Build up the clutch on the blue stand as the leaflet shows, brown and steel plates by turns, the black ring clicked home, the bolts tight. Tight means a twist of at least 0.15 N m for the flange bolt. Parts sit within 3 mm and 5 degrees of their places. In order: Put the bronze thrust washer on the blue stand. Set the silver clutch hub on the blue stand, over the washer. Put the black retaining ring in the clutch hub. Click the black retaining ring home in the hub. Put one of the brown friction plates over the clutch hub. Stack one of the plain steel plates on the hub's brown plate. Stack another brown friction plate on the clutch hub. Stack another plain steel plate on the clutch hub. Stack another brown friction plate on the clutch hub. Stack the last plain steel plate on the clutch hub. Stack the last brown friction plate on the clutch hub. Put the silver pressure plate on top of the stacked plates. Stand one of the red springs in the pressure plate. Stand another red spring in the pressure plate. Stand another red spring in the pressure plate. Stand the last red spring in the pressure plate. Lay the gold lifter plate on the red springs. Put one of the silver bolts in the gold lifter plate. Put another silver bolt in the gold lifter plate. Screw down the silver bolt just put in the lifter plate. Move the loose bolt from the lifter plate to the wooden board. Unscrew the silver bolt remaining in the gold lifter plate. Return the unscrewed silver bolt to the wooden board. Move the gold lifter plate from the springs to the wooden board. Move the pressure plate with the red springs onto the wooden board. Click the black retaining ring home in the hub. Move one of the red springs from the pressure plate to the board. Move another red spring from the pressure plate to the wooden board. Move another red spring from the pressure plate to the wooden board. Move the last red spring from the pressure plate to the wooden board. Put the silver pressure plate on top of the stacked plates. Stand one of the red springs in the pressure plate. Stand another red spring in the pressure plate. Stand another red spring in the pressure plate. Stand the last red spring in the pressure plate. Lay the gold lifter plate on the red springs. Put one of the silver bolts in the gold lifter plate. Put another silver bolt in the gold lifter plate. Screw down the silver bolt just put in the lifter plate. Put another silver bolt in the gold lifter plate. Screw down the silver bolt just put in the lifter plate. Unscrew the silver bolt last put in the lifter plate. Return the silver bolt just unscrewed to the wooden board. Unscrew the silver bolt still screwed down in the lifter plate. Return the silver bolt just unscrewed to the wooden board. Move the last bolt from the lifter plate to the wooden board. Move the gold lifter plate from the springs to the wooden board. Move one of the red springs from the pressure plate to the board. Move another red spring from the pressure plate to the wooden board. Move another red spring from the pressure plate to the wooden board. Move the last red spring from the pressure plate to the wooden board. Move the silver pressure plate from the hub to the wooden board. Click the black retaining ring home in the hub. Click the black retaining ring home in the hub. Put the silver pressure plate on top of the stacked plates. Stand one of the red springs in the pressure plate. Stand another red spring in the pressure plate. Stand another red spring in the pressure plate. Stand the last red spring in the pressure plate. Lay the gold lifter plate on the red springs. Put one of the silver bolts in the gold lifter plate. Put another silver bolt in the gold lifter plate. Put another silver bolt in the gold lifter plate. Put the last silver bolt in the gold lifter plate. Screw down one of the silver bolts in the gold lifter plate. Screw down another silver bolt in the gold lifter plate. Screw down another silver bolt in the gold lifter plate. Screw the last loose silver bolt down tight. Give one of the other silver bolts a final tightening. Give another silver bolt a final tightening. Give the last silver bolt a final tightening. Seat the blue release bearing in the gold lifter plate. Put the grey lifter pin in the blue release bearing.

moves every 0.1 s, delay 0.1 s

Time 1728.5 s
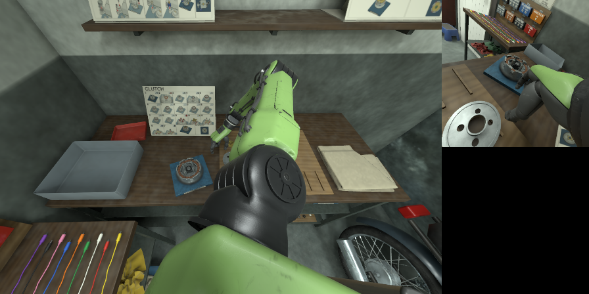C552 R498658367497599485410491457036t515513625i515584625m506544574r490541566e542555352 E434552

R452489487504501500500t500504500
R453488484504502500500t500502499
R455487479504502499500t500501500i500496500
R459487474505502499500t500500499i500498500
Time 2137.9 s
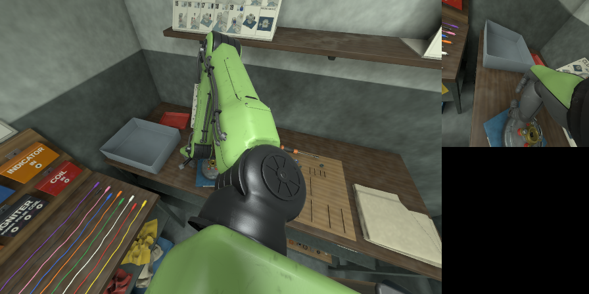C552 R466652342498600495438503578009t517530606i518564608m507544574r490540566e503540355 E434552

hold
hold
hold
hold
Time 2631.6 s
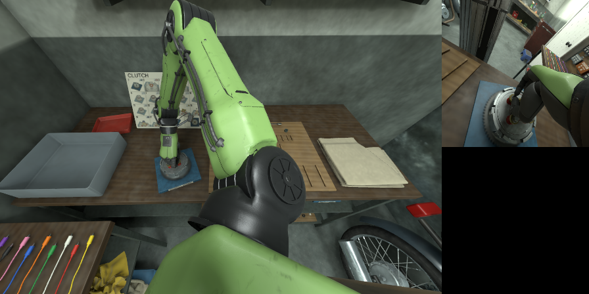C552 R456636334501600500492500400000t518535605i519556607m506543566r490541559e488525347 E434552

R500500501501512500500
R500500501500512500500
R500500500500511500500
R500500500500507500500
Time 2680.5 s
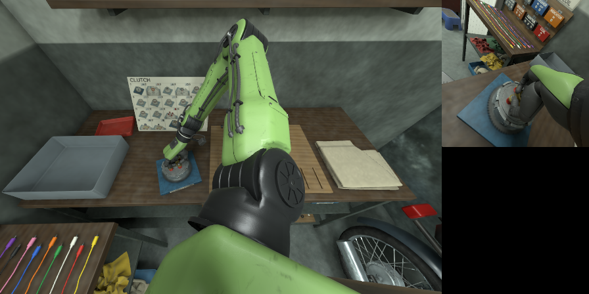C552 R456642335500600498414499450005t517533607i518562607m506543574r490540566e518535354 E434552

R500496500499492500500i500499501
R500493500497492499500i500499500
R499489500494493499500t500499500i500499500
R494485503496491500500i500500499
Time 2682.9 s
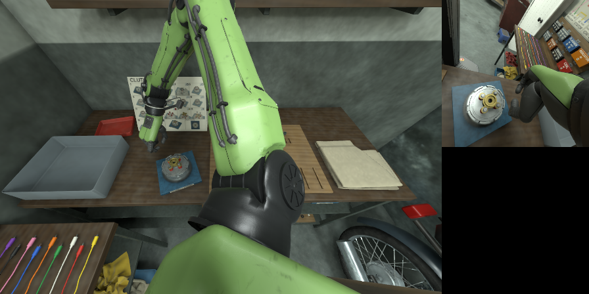C552 R443617341499600508458507410006t517532607i518562607m506543574r490540566e496514345 E434552

R499525501e499523500
R499527500e499524500
R499525499e499523500
R499523499e500522500
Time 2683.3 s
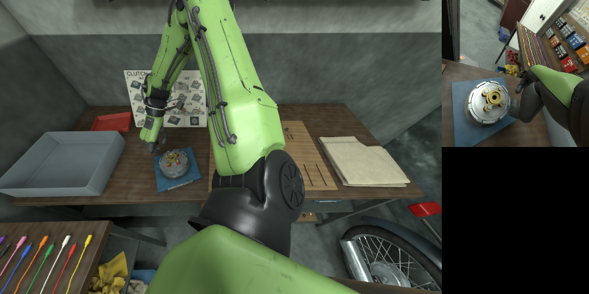C552 R443618341500600508458507410006t517532607i518562607m506543574r490540566e496515345 E434552

R499522500e500522500
R499519500e501521500
R499513500e501516499
hold
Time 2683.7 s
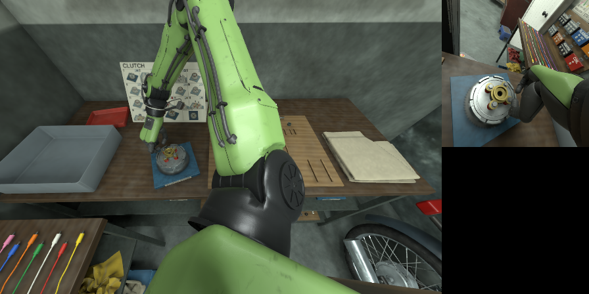C552 R443618341500600508458507410006t517532607i518562607m506543574r490540566e496515345 E434552

hold
hold
hold
hold
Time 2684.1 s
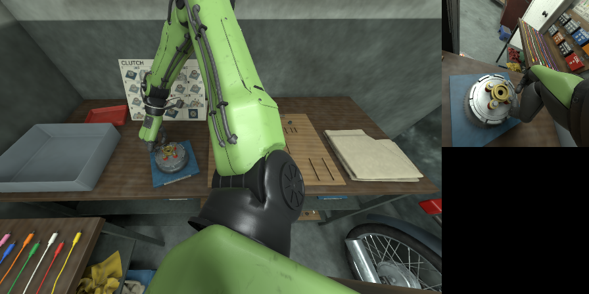C552 R443617341499600508458507410006t517532607i518562607m506543574r490540566e496514345 E434552

R500500500
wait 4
R500501500t500501500
R500503499
R501504499501500500500
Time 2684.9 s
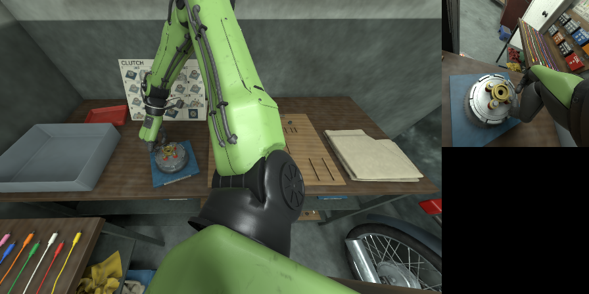C552 R443617341499600508458507410006t517532607i518562607m506543574r490540566e496514345 E434552

R501503499501499500500
R500503499501499500500
R500504499
R500504499501500500500
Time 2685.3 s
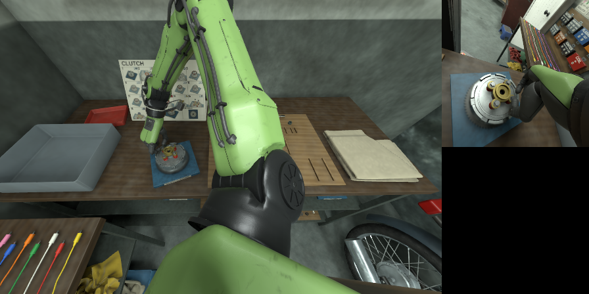C552 R443619341499600509459508409005t517533607i518562607m506543574r490540566e495515345 E434552

R500504500501499500500
hold
hold
hold
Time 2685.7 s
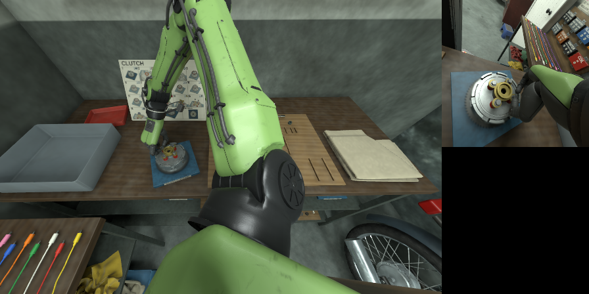C552 R443620341499599510459509409005t517533607i518562607m506543574r490540566e494515345 E434552

R499500499
R499500499500501500500t500503500i500496501
Rt500504500
Ri500495500
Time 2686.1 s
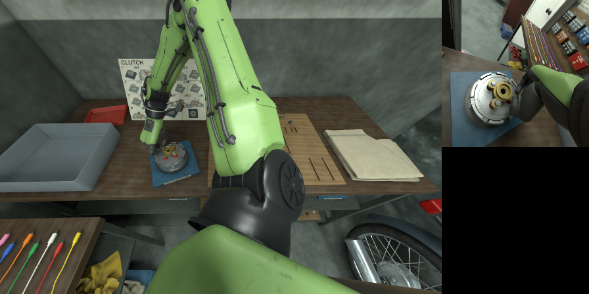C552 R443620340499599510459509409003t517534607i518561608m506543574r490540566e494515344 E434552

Rt500498499i501494499
hold
Ri500495500
Ri500499500
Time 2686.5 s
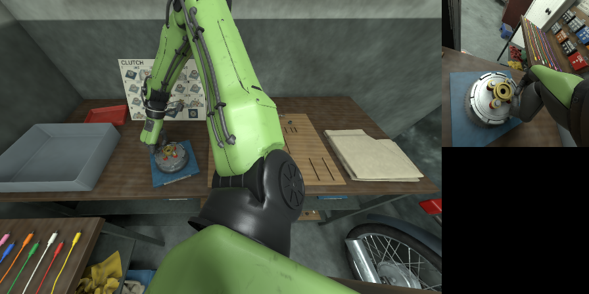C552 R443620340499599510459509409001t517533606i519555608m506543574r490540566e495515345 E434552

Rt501506498i501495497m500500499r500500499
Rt502514493i503489492m500500497r500500497
Rt503521488i504482486
Rt503522486i505481484m500500497r500500497
Rt503523486i505479484m500500497r500500497
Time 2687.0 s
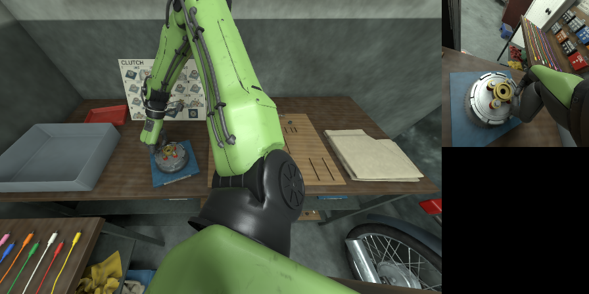C552 R443620340499599510459509409000t518534606i519555608m506543572r490540563e494515345 E434552

Rt503523485m500500497
Rm500500497r500501497
Rm500500497r500501497
hold
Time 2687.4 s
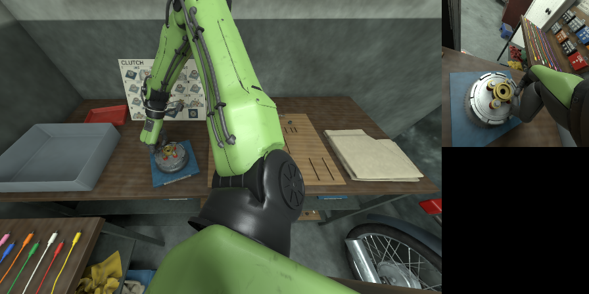C552 R443619340499599510459509409000t518535607i519555609m506544568r490541559e494515345 E434552

Rm500500497r500501497
hold
hold
Rm500501498r500501499
hold
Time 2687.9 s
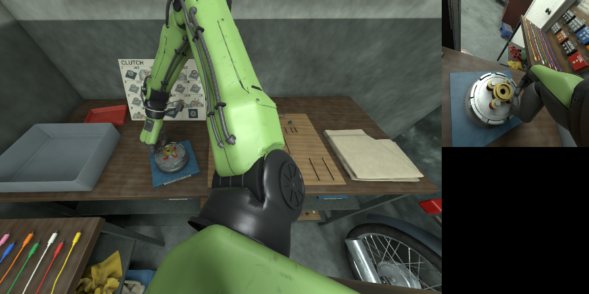C552 R443619340499599510459509409000t517535607i519555609m506544564r490543556e494515345 E434552

hold
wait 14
R501501500500502500500
R501500500499505501500
R501500500498506501500
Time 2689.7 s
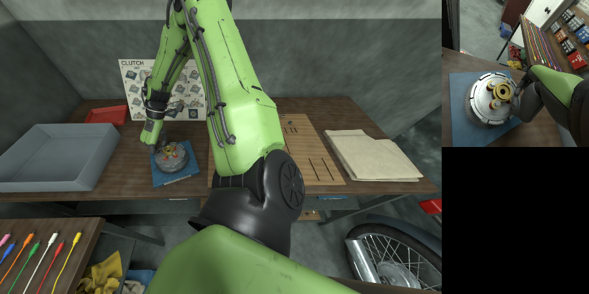C552 R443620340500599510457509410000t517535607i519555609m506545563r490543555e495515345 E434552

R501501500499505500500
R500501500499505500500
R500501500499505500500
R500501500498505501500
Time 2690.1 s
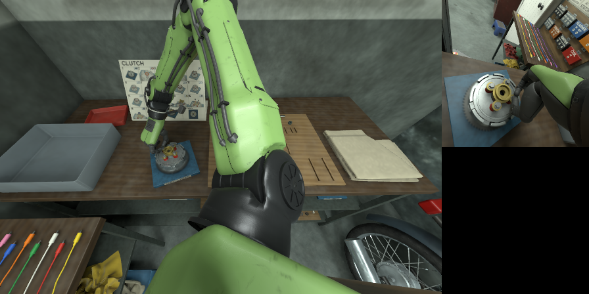C552 R443620341500600508449507414000t517535607i519555609m506545563r490543555e497516346 E434552

R500501500498505501500
R500500500499506500500
R500501500499506500500
R500501500499505500500
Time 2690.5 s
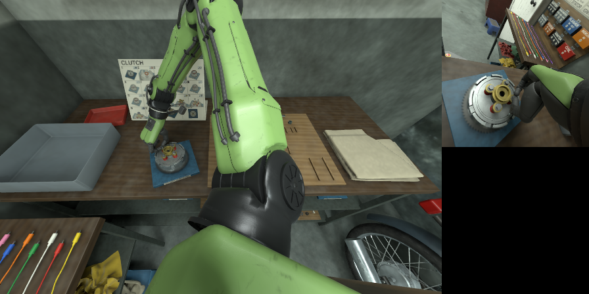C552 R443620340500600507443505418000t517535607i519555609m506545563r490543555e500517346 E434552

R500501500498505500500
hold
hold
hold
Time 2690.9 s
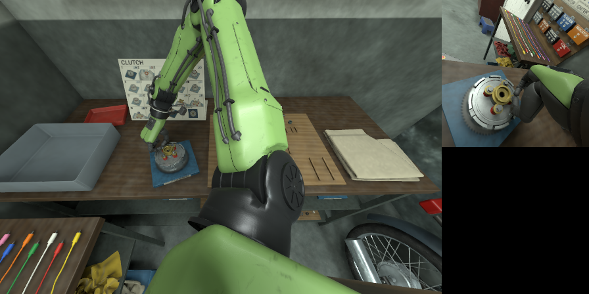C552 R443619340500600505438504421000t516535607i519555609m506545563r490543555e502517347 E434552

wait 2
R501500500499503500500
R501500500499505500500
R500500500498505501500
R500500500498505501500
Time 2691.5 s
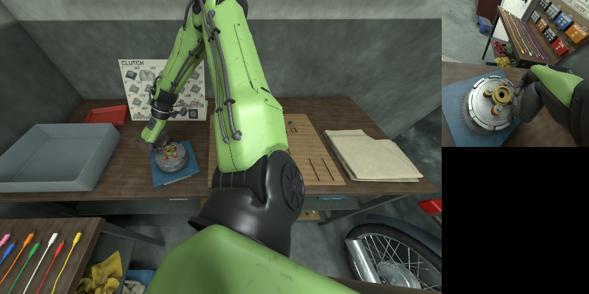C552 R443620341500600504436503423000t516535607i519555609m506545563r490543555e503517348 E434552

R500500500498505500500
R500501500499506499500
R500501500499506500500
R500500500498505500500
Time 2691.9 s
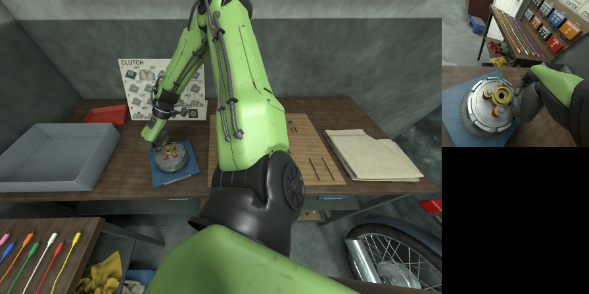C552 R443620341500600501430501428000t516535607i519555609m506545563r490543555e505518348 E434552

R500500500498505500500
R500501500498505500500
hold
hold
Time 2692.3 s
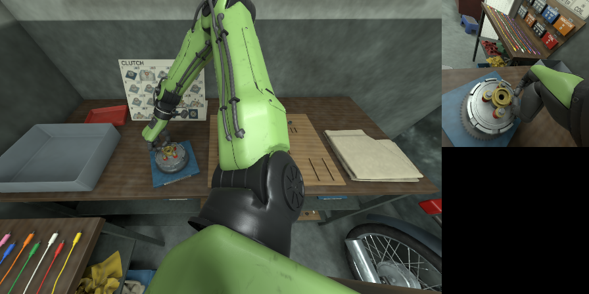C552 R443620341500600498425499434000t516535607i519555609m506545563r490543555e507519349 E434552

hold
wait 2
R500501500499502500500
R500501500499503500500
R500501500499503500500
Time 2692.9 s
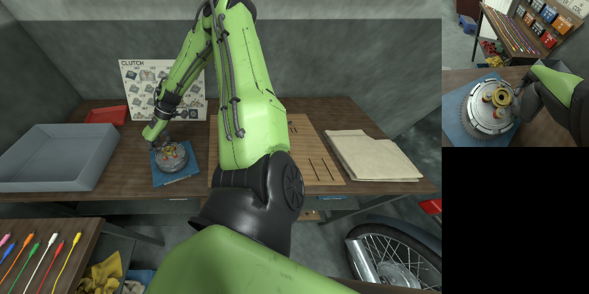C552 R443620341500600498424499435000t516535607i519555609m506545563r490543555e508520349 E434552

R500501500499503500500
R499501500499503500500
R500501500499503500500t506522485i506478482
R500501500499503500500
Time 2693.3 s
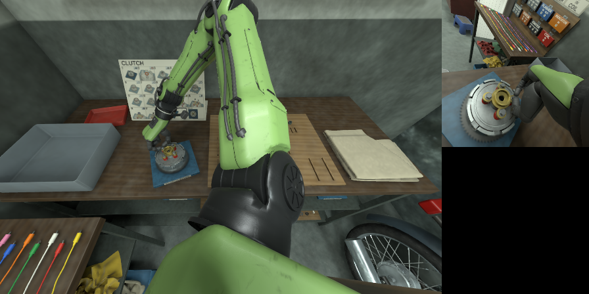C552 R443620341500600496422498438000t516535607i519555609m506545563r490543555e508520350 E434552

R500501500499503500500
R500501500499503500500
R500501500499503500500
R500501500499502500500
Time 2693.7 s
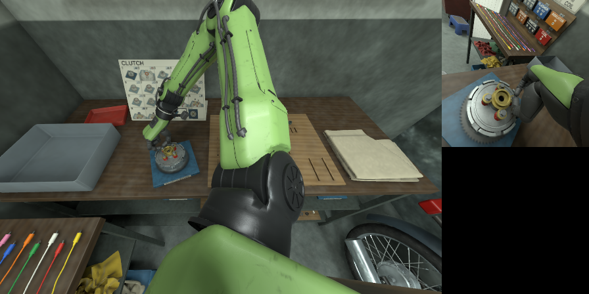C552 R443620341500600495419497441000t516535607i518555609m506545563r490543555e510521350 E434552

hold
hold
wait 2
R500501500499502500500
R500501500499503500500
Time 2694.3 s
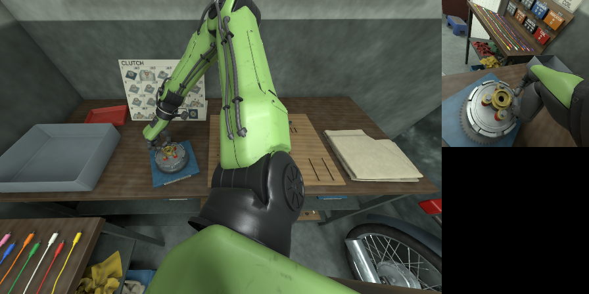C552 R443620341500600494418496443000t516535607i518555609m506545563r490543555e510521350 E434552

R500501500499503500500
R500501500499503500500
R499501500499503500500
R500501500498503500500
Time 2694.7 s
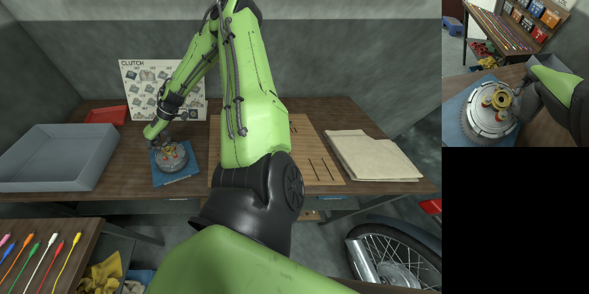C552 R443620341500600492416496446000t516535607i518555609m506545563r490543555e511521350 E434552

R500501500498504500500
hold
R500501499499502499500
hold
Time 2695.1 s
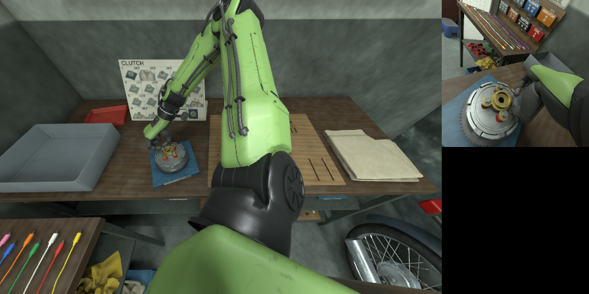C552 R443620341500600490414495449000t516535607i518555609m506545563r490543555e512522351 E434552

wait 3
Rt503512494i503488492
Rt500501500i500499500
Rt500498500i500501500
Rt500497500i500503500
